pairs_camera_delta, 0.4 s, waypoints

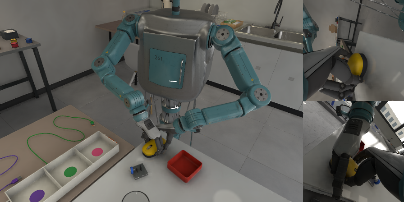R 5 197 877, -1 83 55, 65 42 -63, 59, tips 15 10 124, 21 84 125, 4 84 125. L 21 199 893, -44 88 16, 70 45 -56, 77, tips 14 -11 124, 21 -85 125, 3 -123 122. Base. Camera 682, 1 -83 -56

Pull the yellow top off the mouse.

R: position x=+1 y=-9 z=-6 rotation rx=-0.1 ry=+0.1 rz=-0.1 grip=-15 thumb thumb_x=+3 thumb_y=+32 thumb_z=-6 index index_x=+0 index_y=-21 index_z=-3 middle middle_x=+0 middle_y=-12 middle_z=-2 | L: position x=+0 y=+10 z=+7 rotation rx=+0.0 ry=+0.2 rz=-0.3 grip=-15 thumb thumb_x=+4 thumb_y=-28 thumb_z=-5 index index_x=+0 index_y=+26 index_z=-4 middle middle_x=+0 middle_y=+0 middle_z=+0 | base forward=+0 left=+0 turn_left=+0.0
